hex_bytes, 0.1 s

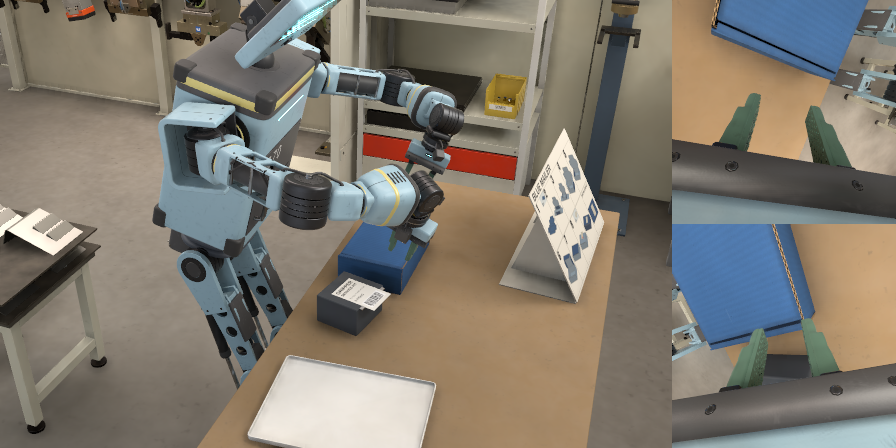R 159 1023 1590, -16 94 31, 84 30 -46, 36. L 210 1013 1887, -39 91 -12, -90 -36 23, 47. Base. Camera 1148, 0 51 86, 100 0 0

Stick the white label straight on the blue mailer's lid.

6B788776A92B8D989BAC382782F7F79966F18B7919800800800
